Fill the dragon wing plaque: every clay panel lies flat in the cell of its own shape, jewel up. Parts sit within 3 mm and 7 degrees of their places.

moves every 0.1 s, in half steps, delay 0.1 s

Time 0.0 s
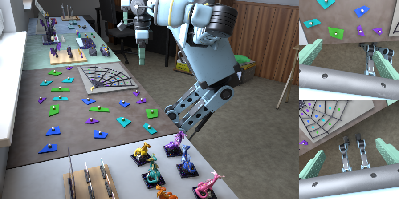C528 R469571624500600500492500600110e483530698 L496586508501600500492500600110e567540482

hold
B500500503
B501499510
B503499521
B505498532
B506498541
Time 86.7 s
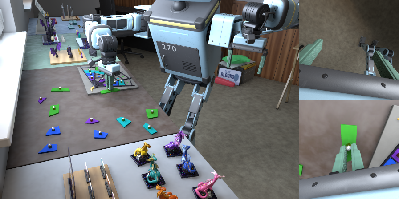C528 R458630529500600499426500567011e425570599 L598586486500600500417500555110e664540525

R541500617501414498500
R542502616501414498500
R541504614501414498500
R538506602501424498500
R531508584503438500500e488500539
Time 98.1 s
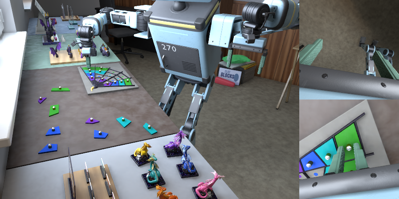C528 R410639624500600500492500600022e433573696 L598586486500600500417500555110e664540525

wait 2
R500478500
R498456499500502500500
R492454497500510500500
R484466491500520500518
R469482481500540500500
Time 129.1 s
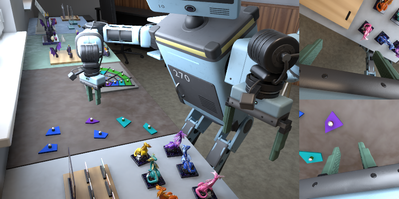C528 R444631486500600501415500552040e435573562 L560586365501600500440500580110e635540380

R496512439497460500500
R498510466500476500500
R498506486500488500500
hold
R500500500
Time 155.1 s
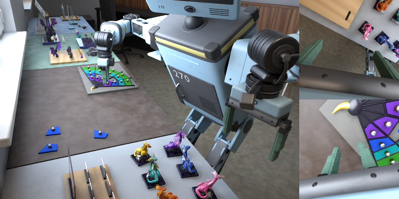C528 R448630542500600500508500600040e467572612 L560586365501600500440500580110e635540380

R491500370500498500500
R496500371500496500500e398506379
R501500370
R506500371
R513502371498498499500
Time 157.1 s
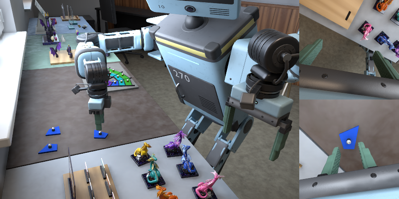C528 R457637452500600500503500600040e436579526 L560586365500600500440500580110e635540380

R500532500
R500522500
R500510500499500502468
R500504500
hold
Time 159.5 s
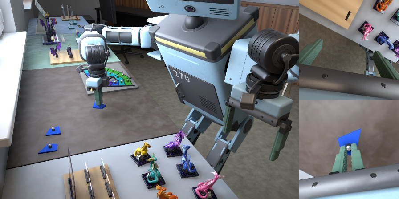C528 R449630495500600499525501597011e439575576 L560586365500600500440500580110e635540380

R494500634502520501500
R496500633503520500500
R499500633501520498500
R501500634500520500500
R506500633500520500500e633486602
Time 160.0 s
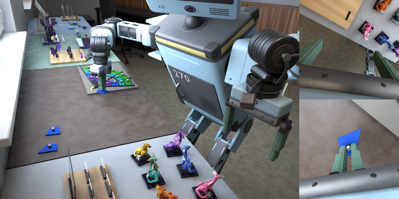C528 R448630533500600500543500590011e466571611 L560586365500600500440500580110e635540380

R509500633500520500500e642490584
R512502633500520500500e645490563
R514504627501520498500e639488549
R516506611503516500500e618492530
R514510591502514501500e598492517
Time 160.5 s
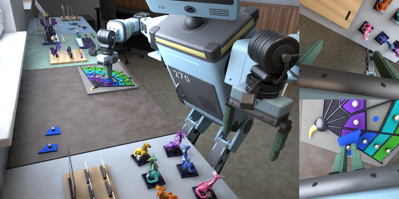C528 R451630566500600499557501582011e498569627 L560586365500600500440500580110e635540380

R511512564500510500500e562496505
R506510538500506500500
R501510518
R501510506
R498506499
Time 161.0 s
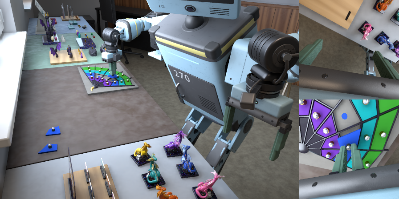C528 R454633582500600500564500577011e514568629 L560586365500600500440500580110e635540380

hold
hold
hold
R500510503
R502520507
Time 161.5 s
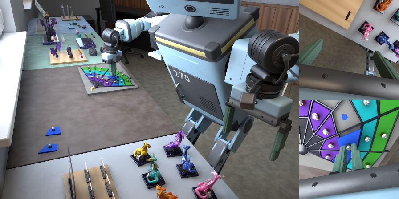C528 R454635581500600500564500577011e513568629 L560586365500600500440500580110e635540380

R502522504
R500518500
R500514500
R500510500
hold
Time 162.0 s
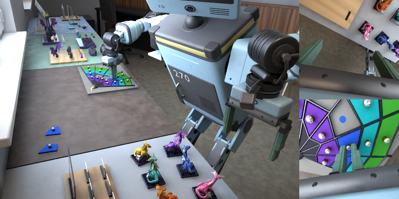C528 R454639582500600500564500577011e513568629 L560586365500600500440500580110e635540380

hold
R500500500500500500500
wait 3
R500500500500500500511
hold
hold
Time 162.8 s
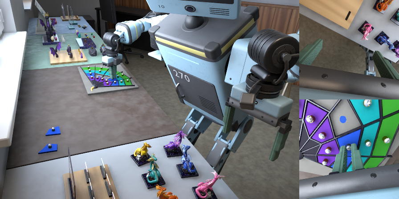C528 R454639582499600500564501577022e513568629 L560586365500600500440500580110e635540380

hold
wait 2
R500480500
R501460498
R497460488
R491470473501500498518
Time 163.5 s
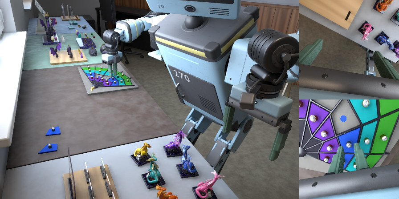C528 R454633582499600500564501577022e513566629 L560586365500600500440500580110e635540380

R480484447501502498500e436510494
R472496421e409514488
R465500398500502500500e376514471
R460500381e357514453
R456500373500502500500e352516437
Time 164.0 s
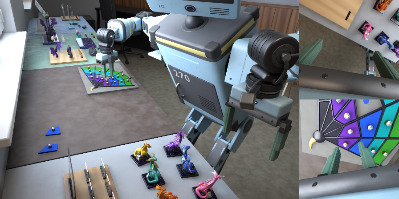C528 R447630561500600500565500576040e485570623 L560586365501600500440500580110e635540380

R456500370500504500500
R457500372
R456500370500502500500
R454500369
R456502370499502502500e413508383
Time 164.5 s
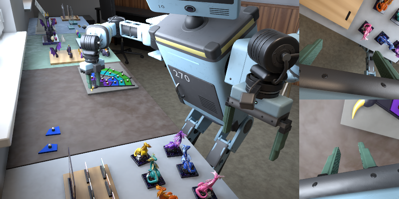C528 R434630525500600501567499574040e450574596 L560586365501600500440500580110e635540380

R456502370499502502500e429502383
R454500372499502502500
R454500369
R453500371499502502500
R453502371499502502500
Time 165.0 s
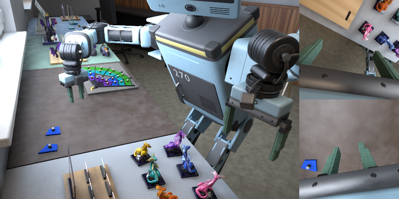C528 R422631489501600500569499573040e435576561 L560586365501600500440500580110e635540380

R455504375499502502500e488498370
R460506391500502503500
R467508412
R476510439
R483510467499500502500
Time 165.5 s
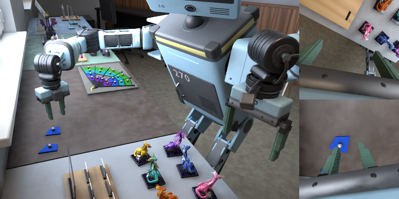C528 R412632459501600501570499571040e435576531 L560586365501600500440500580110e635540380

R488506486
hold
R500500500499500502500
hold
hold
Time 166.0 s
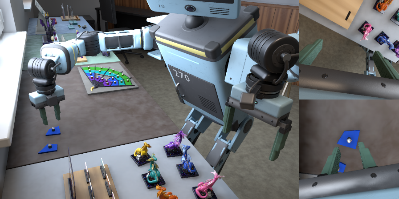C528 R410633456500600500570500571040e436576529 L560586365500600500440500580110e635540380

R499520502
R499538504
R500542503
R500532500
R500522500
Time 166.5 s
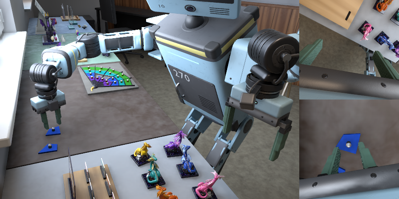C528 R410640457500600500570500571040e436580529 L560586365500600500440500580110e635540380

R500510500500500500468
R500504500
hold
hold
hold
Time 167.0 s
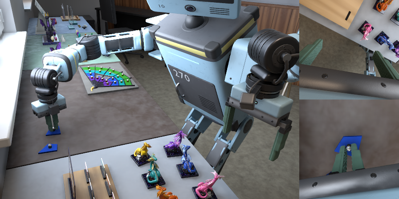C528 R410643457500600500570500571011e436581529 L560586365500600500440500580110e635540380

R500478500
R500454503500500500497
R501444511500498500497
R508450526500496500497
R513466553500492500497
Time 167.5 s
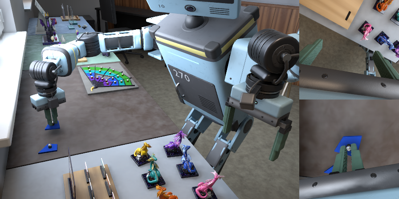C528 R411634459500600500570500572011e435576533 L560586365500600500440500580110e635540380

R519484577500486500497
R525496599501482498497
R530500616500480497497
R530500622500478497497
R531500624501478498497e526494623
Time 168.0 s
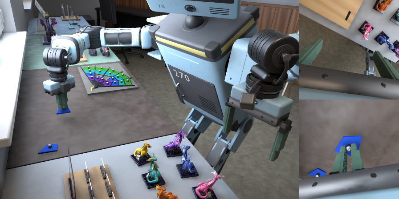C528 R417630484500600500558501581011e435575562 L560586365500600500440500580110e635540380

R532502626501478498497e536490621
R531502624501478498497e548492622
R531500624501478498497e557492614
R531500624500478500497
R532502623498478499500
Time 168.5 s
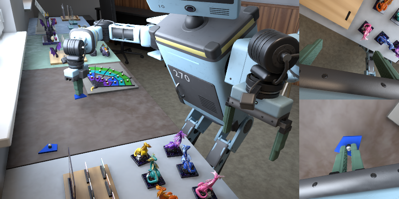C528 R425630518500600500539500592011e450573595 L560586365500600500440500580110e635540380

R530500622500478497497
R531500624501478498500
R529500623500478500500
R529500623500478500500
R529500620500478500497e615492560
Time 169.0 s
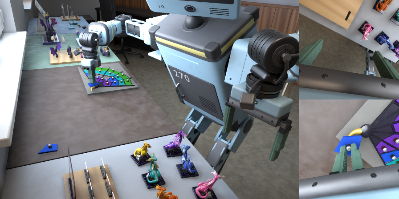C528 R434630553500600499519501598011e478570619 L560586365500600500440500580110e635540380

R529502620502478501500e616494549
R527506619502478501497e612494535
R525508605501482498500
R520508586500486500500
R513510558500488500500
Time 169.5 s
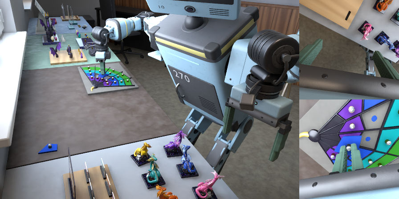C528 R442631584500600500500500600011e506568628 L560586365500600500440500580110e635540380

R508512536
R503512515
R500510503502498501500
R500506500
R500502500500500500500
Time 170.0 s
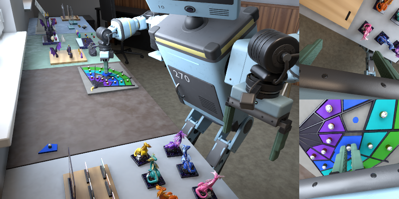C528 R443634590500600500495500600011e509567629 L560586365500600500440500580110e635540380

hold
hold
R499508502e502508501
R501518506
R502520504
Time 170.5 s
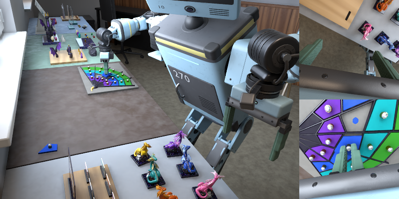C528 R443636591500600500496500600011e509568629 L560586365501600500440500580110e635540380

R500518503
R500514500
R498508499
R500504500
hold
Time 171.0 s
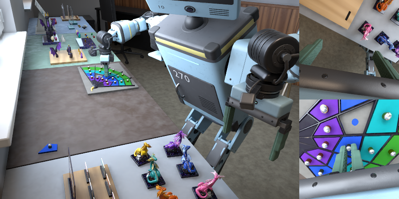C528 R443640591500600500496500600011e508568629 L560586365500600500440500580110e635540380

hold
R500500500500502500512
hold
hold
hold
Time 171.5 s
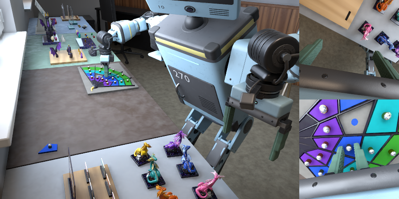C528 R443640591500600500496500600022e508568629 L560586365500600500440500580110e635540380

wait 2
R500478500
R500456497e509500502
R497454488500498500500
R495464471500496500518
R490482444500496500500
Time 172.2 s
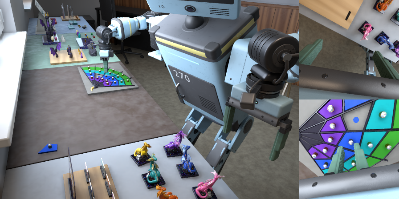C528 R443631588500600500495500600023e508567628 L560586365500600500440500580110e635540380

R486494419500494500500
R481500393501492498500e406510481
R479500376500490500500e386516465
R478500367500488500500
R479500366498490499500
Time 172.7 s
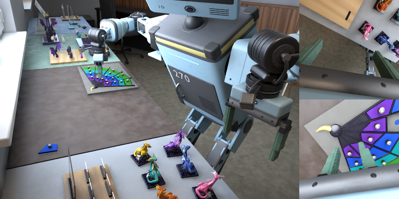C528 R438630558500600501487499599040e481570621 L560586365501600500440500580110e635540380

R476500366498490499500
R476500366500490500500
R478500367500488500500e391510402
R476500366500488500500
R475500365499490502500
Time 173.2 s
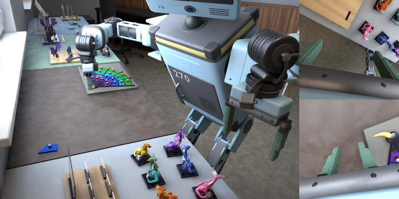C528 R432630525501600500478500598040e455573602 L560586365501600500440500580110e635540380

R479502366499490502500
R478500365499488502500
R476500366499488502500e454502369
R475500365499488502500e466500366
R476500363499490502500e478498365
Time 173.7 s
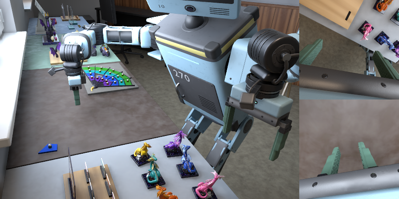C528 R425630484500600500467500595040e435575559 L560586365501600500440500580110e635539380

R478500365500490500500
R475498368499490502500
R474500369499488502500
R476504373499488502500
R479506386499490502500
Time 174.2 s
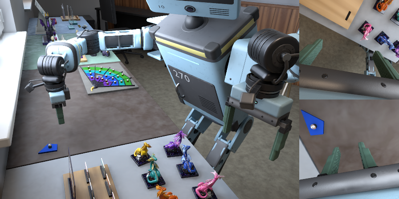C528 R419630451501600501459500591040e435575529 L560586365501600500440500580110e635540380

R480508404498492503500
R484510432
R488512460499498502500
R492508484499498502500
hold
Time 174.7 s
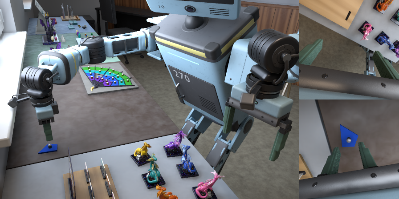C528 R416633431501600500454500589040e447576501 L560586365501600500440500580110e635540380

R497500500
hold
hold
R502520501
R502540504
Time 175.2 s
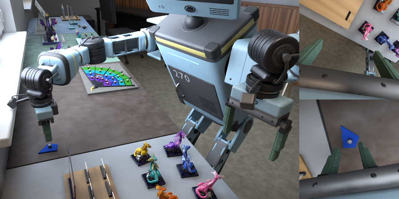C528 R416634431500600500454500589040e446577501 L560586365500600500440500580110e635540380

R502544504
R502534501
R502522501
R500512500500500500467
R500506500
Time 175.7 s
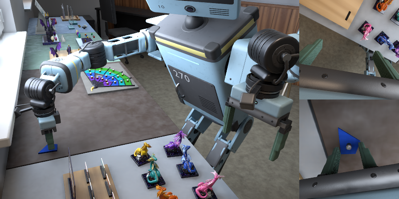C528 R416642431500600500454500589040e447581502 L560586365500600500440500580110e635540380

hold
hold
R500500500
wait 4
R500478500
R500454503
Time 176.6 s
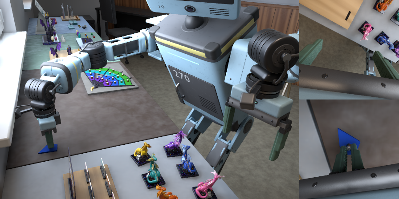C528 R416642431500600500454500589011e447580502 L560586365501600500440500580110e635540380

R500444513500504500500
R504450528500508500500
R506468558501516498500
R508484584501526498500
R511494611500534497500
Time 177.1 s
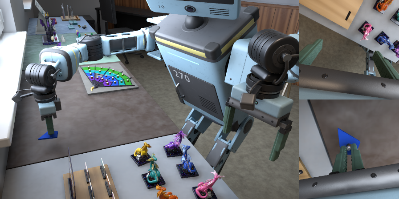C528 R417630440500600500463500593011e439575517 L560586365500600500440500580110e635540380

R513498631500538497500
R514502639501540498500
R516502641501542498500
R514502639500542497500
R513502638500540497500e520494639
